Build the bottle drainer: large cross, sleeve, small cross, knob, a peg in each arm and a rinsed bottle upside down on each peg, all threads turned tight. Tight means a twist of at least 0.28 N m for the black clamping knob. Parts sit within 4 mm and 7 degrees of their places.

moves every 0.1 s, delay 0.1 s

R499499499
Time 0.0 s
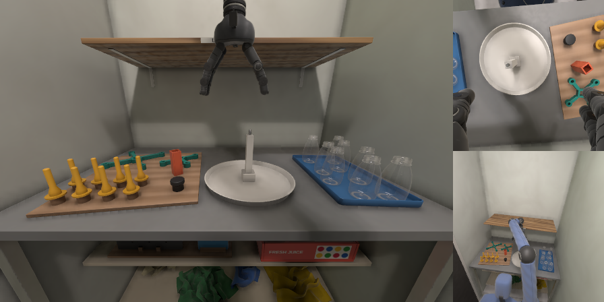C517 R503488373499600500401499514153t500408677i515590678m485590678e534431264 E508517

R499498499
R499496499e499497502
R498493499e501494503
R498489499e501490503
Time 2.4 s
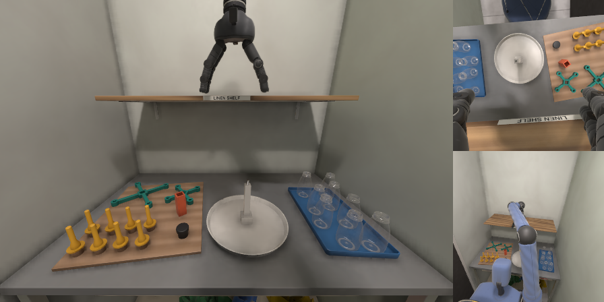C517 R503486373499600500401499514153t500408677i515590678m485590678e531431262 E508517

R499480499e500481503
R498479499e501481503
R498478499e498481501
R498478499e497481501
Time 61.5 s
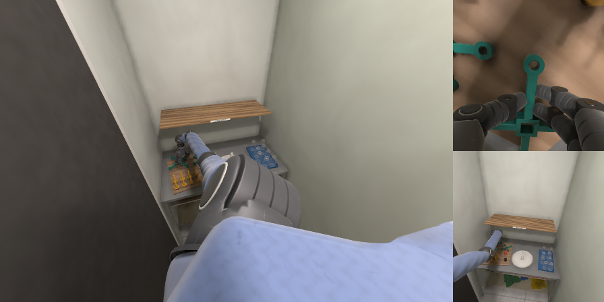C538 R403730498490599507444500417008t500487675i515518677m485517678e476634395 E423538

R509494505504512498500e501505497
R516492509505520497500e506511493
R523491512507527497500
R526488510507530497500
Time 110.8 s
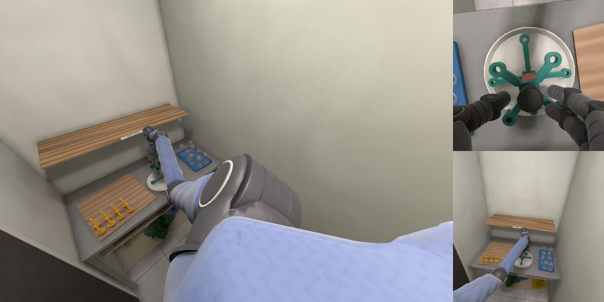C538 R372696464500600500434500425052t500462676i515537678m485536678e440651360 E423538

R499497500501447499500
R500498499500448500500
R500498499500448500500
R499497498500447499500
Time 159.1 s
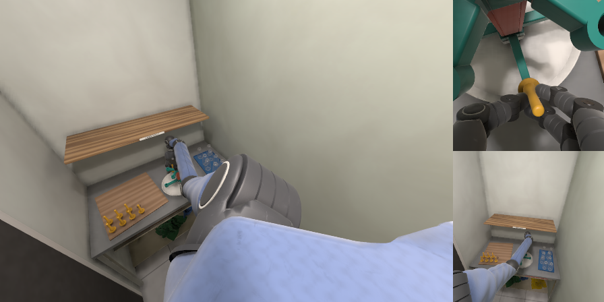C538 R389725477491599493405489471000t500490675i515519680m485504675e455653369 E423538

Rt500497499i500503499m500504500
R502496497t500496500i500504500m500505500
R501496498t500485502i500510500m500517502
R500496500501500500500t500483502i500508499m500518502
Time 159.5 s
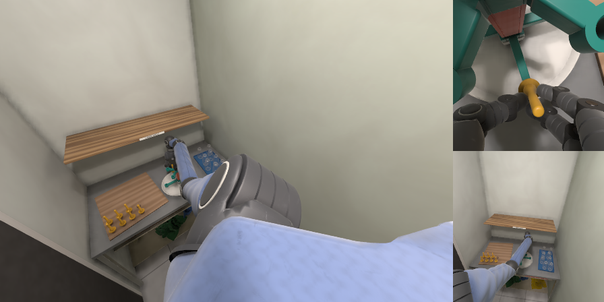C538 R389725476491599493405489471005t500487674i515522679m485508675e455654368 E423538

R498495506504500501500i500504499m500515502
R496493513507501503500m500508501
R492491517512505505500m500504501
R489487515517509506500
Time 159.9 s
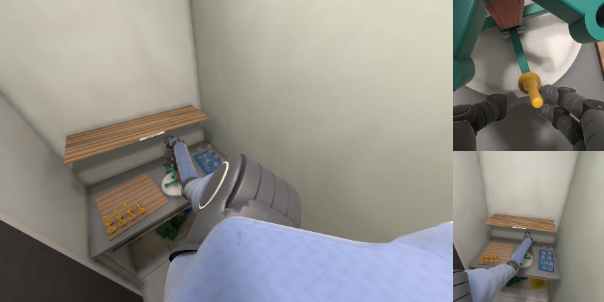C538 R388723481488599501405489472034t500471676i515529678m485526677e459656368 E423538

R487474505523511503500
R484461492527511500500m500501500
R481460472524513503500
R482465457518516509500
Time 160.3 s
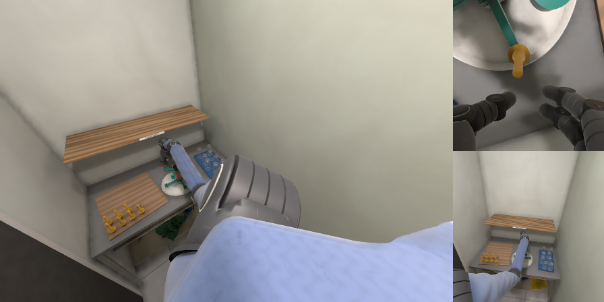C538 R382713484489594532402494483035t500470676i515529678m485527678e472664364 E423538

R484471448513516513500
R486475446510515514500
R488479443506514515500
R490481442503514517500
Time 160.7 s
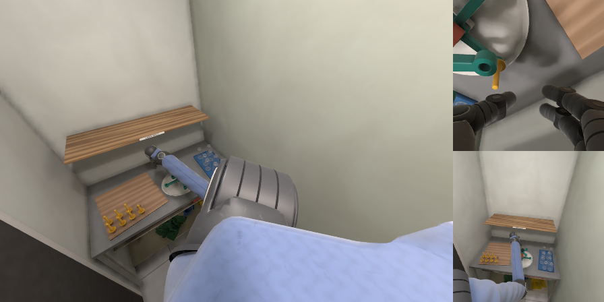C538 R374698462485581557403477507036t500470676i515529678m485528678e496672361 E423538

R491483442501514518500
R492485442500513518500
R493488441498513519500
R494490441496513521500e515504494
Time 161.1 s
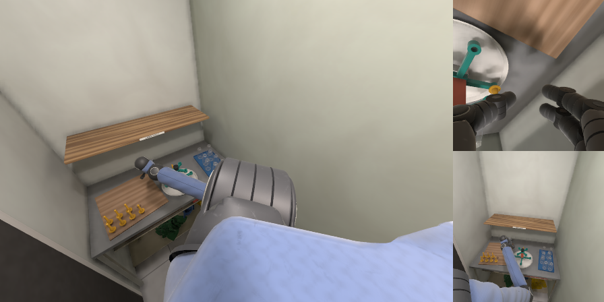C538 R369692440477575562414455523036t500470676i515529678m485528678e505672361 E423538

R495491440494512522500
R496493440493512523500
R497496441492513524500
R498500441490513526500
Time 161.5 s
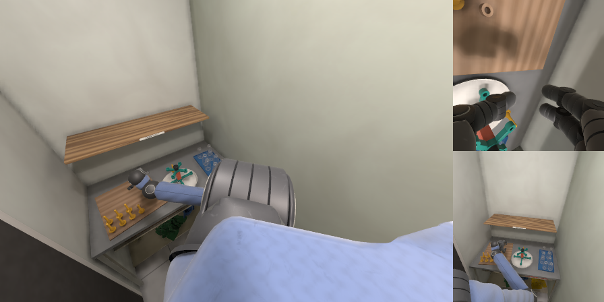C538 R366688414465570562440432542036t500470676i515529678m485528678e512672362 E423538

R498502443488512527500
R499505446488511527500e515536435
R501508450487511528500e526530436
R503512456486510528500e535524436
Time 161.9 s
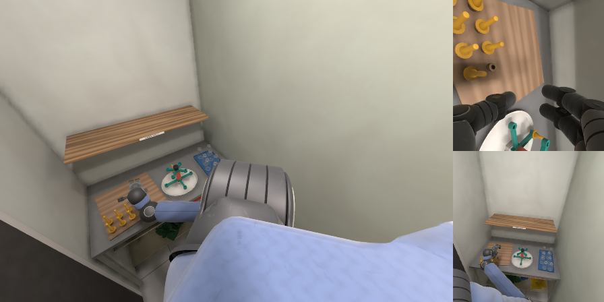C538 R365690387447561559485425564036t500470676i515529678m485528678e521682342 E423538

R505517463484508528500e541521432
R505520471484506528500e542513440
R506525479483505528500e544504455
R508531487482503528500e543497471
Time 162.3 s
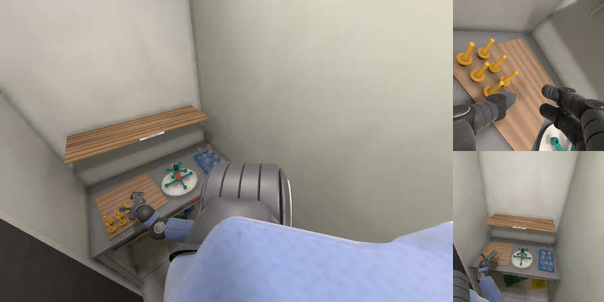C538 R365698373431549553522444580036t500470676i515529678m485528678e537688317 E423538

R509537500481500526500e540492489
R511542512481498524500e533490503
R512543525484495519500e524488518
R511540532487494514500e514488526
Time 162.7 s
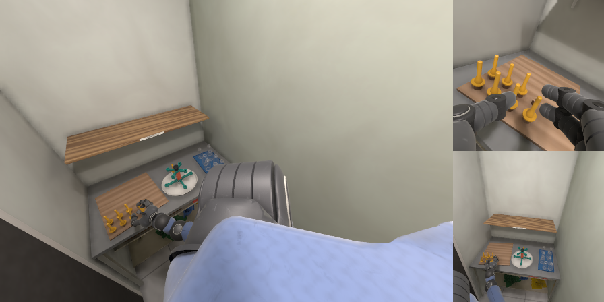C538 R368712374418535545538476589036t500470676i515529678m485528678e548686314 E423538

R508530522489496511500
R504516505492498509500
R502506498495500505500
R501501498498500502500
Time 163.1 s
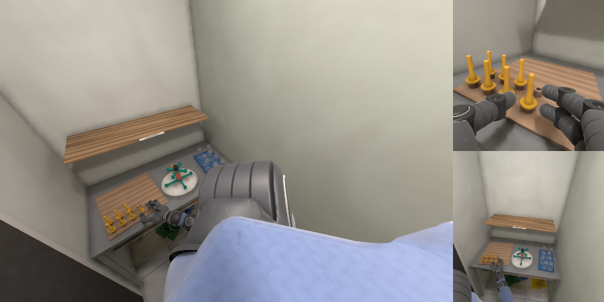C538 R371725381410525535536498593036t500470676i515529678m485528678e551684318 E423538

hold
hold
hold
hold
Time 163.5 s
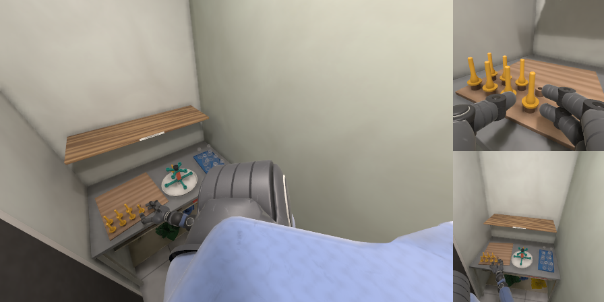C538 R371725382409524534536501593036t500470676i515529678m485528678e551684318 E423538

hold
R500499498
hold
hold
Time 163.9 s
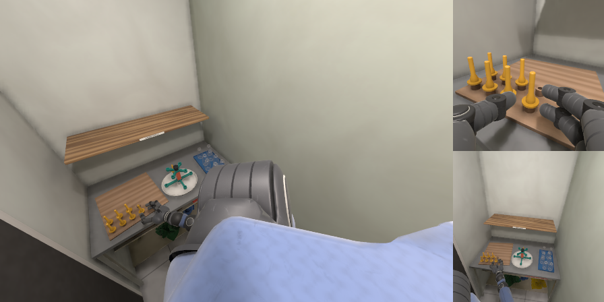C538 R371725382409524534536500593036t500470676i515529678m485528678e551684318 E423538

hold
R494501503i500499500
R486505508t500507498i500494498m500494498
R480508510t500502500i500497500m500498500
R478509511501500500500t500507499i500494499m500495499
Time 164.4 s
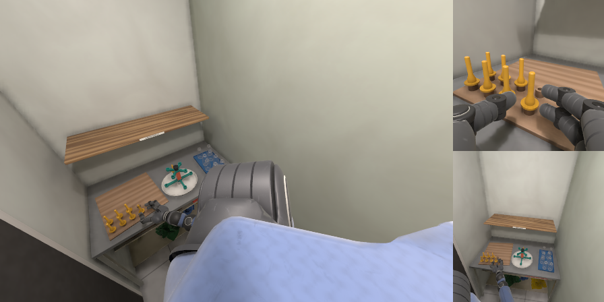C538 R368727384409524534536500593033t500472676i515527678m485527677e547685319 E423538

R481507508t500516495i500487496m500488497
R487504505t500503500i500497500m500498500
R494501502t500493503i500505502m500505502
Rt500489504
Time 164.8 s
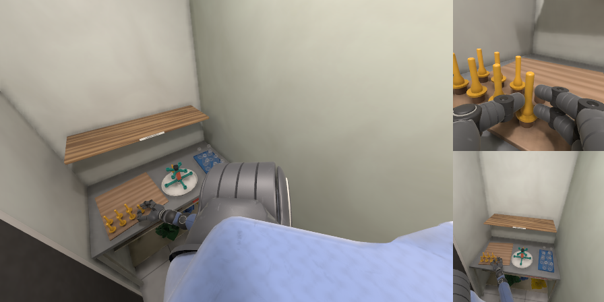C538 R360731388409524535535500593012t500484673i515517675m485518676e538687321 E423538

Ri500505501m500506502
Rt500498500m500502500
hold
Rt500505500i500496500m500495500
R500498499i500495500
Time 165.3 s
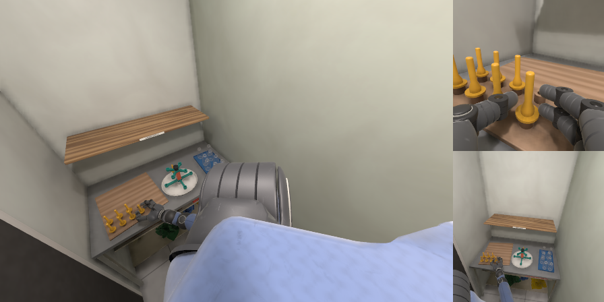C538 R359731388409524535536500593030t500473677i515525678m485526678e537687321 E423538

Rt500505500i500495500m500495500
R500498499t500505500i500495500m500494500
Rt500505500i500495500m500499500
Rt500505500i500495500
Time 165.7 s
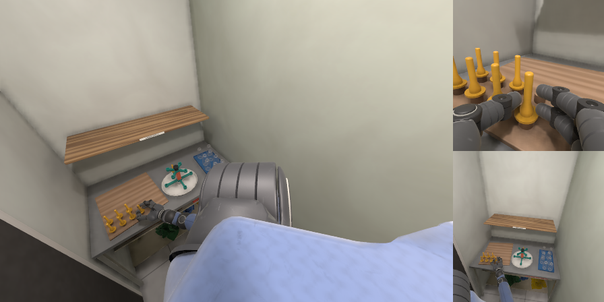C538 R359731388409524535536500593019t500479677i515520678m485521678e537687321 E423538

Rt500505500i500495500
Rt500500499i500495500
Rt500499500i500498500
Rt500509497i500495498m500492498
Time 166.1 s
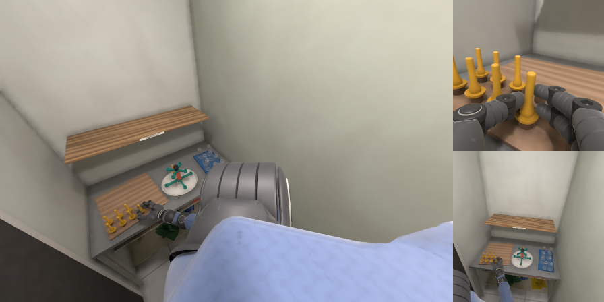C538 R359731388409524535536500593013t500483677i515515679m485522679e537687321 E423538

Rt500517493i500490495m500487495
Rt500519491i500488494m500485494
Rt500515493i500489495m500489496
R501498499t500513495
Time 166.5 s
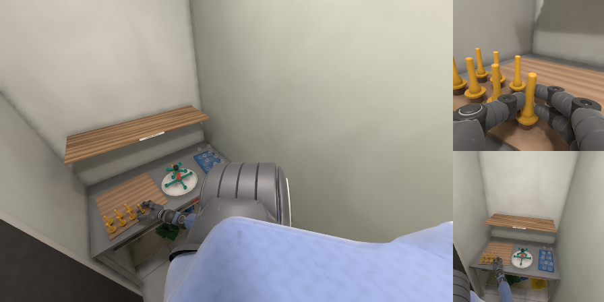C538 R359731388409524535536500593008t500486676i515513678m485519678e537687321 E423538

R501490499
R502482501500501499500e504498506
R501476512499506496500e498500503
R501474525499513494500e487505494
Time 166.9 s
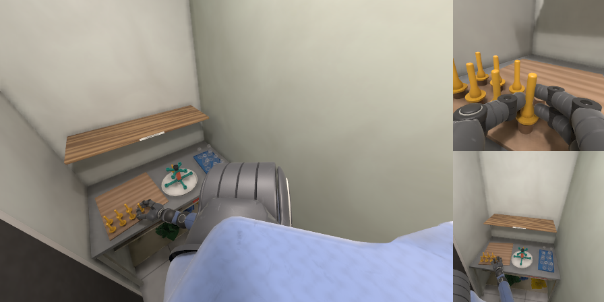C538 R359726389410526536537499593008t500486676i515513678m485519678e538687322 E423538

R506478538498521494500t500515493i500488495e478510482
R514485546498526495500t500517493i500487495m500487496e469512474
R520487549498529497500t500519491i500485494m500486495e462513470
R523488548499530499500t500519491i500484493m500485494e454512471
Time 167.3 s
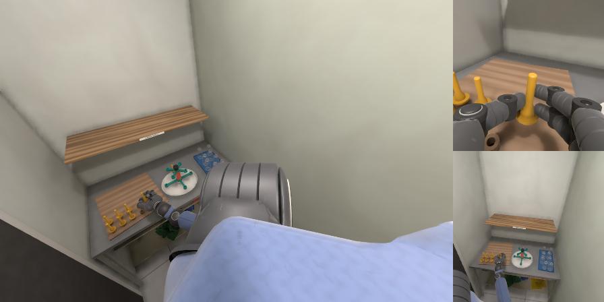C538 R363718408428534561564498577007t500486676i515514678m485519678e526691313 E423538

R524489548501532499500e443510473
R524492544502533500500e433507477
R524500537504533501500e429503480
R524506530506532502500e429499484
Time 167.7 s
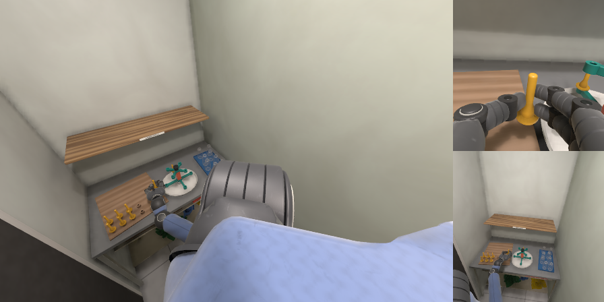C538 R373715427458533584589498546007t500487676i515513678m485519678e508694305 E423538

R519508519506525503500
R513507509505517502500
R509503503503509501500
hold
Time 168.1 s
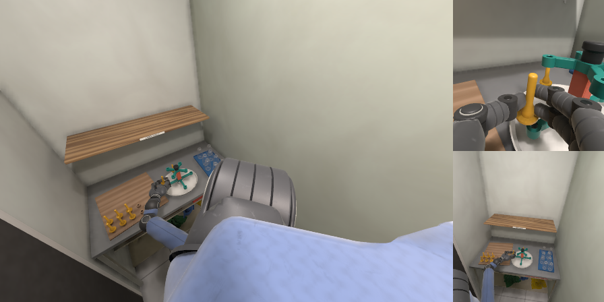C538 R383718437488526596599500512007t500486676i515513677m485519678e488693300 E423538

Rt500517492i500486494m500487495
R500498499t500513495i500489496m500490497
R500499499500501499500
R502501500500501497500
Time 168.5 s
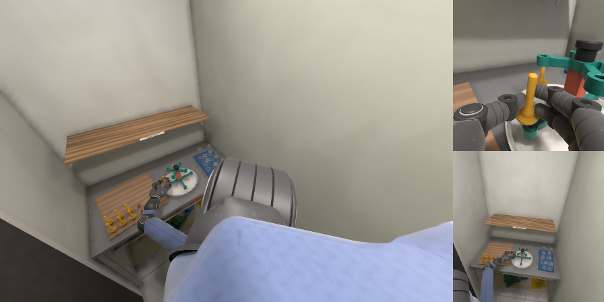C538 R384719437491525596600500509007t500486676i515513678m485519678e485693300 E423538

R504503500500500495500t500513494i500488495
R504505500500500496500
R503506499
R501505499
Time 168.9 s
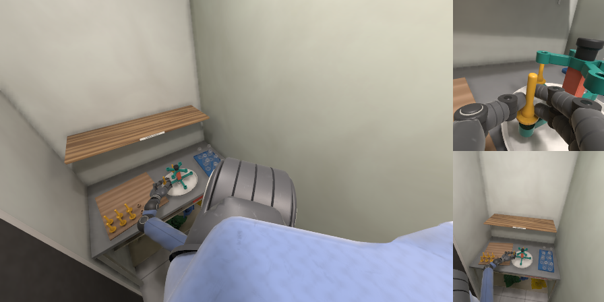C538 R385721437493525596599494509008t500486676i515514678m485519678e485693300 E423538

R500504499
Rt500515493i500486494m500488495
R501501499t500517492i500485494m500486495
Rt500519491i500483493m500484494
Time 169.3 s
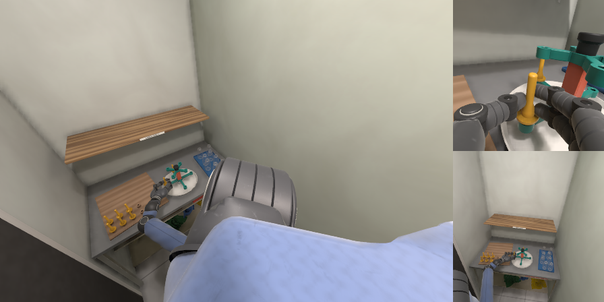C538 R385723437493525597599494509008t500487676i515514678m485519678e484693300 E423538

hold
hold
R501503499
R501506499
R500510499
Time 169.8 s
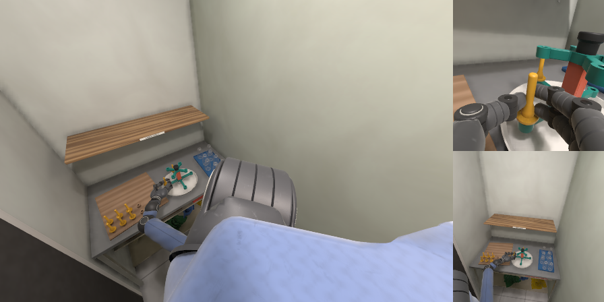C538 R385723437493525596599494509007t500487676i515514678m485519678e484693300 E423538

R500513499
R501512499
R501513498t500519491i500484493
R501513499
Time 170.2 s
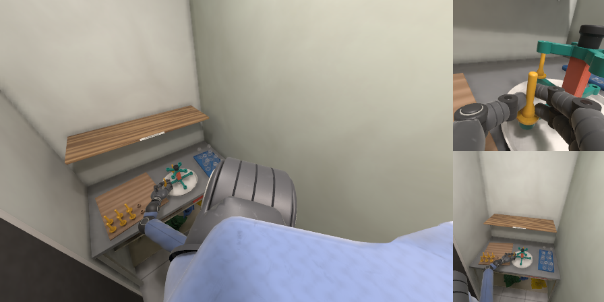C538 R384726438493524597599495508007t500487676i515514678m485519678e483693301 E423538

hold
hold
R502505498t500510496i500492497m500492498e505501503
R502498498t500499500i500499500m500499500
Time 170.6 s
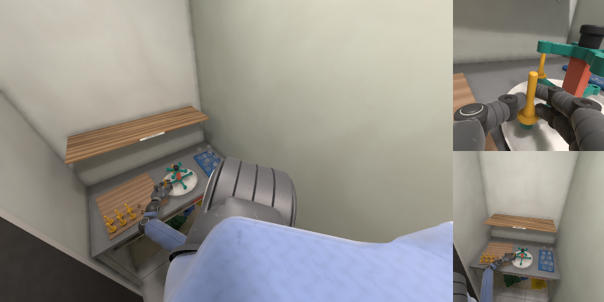C538 R384726439493524597599494508007t500487676i515514678m485519678e483693302 E423538

R501497499t500499500i500501500m500501500
Rt500498500i500502500m500503500
R502497498t500497500i500503500m500504500
R502497497t500490500i500509499m500508500
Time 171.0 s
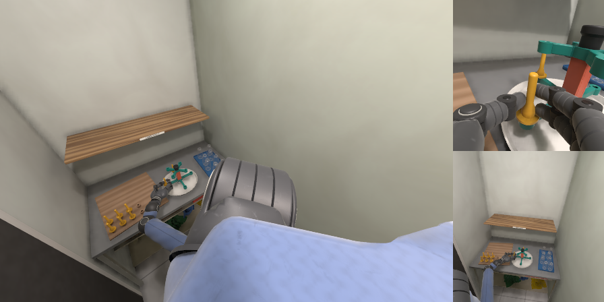C538 R385725437493526596599494509011t500485676i515516678m485521678e484693300 E423538

R502497496t500489500i500509499m500510500
R501497494i500507500m500506500
R501494489m500500501
R502488483m500496500
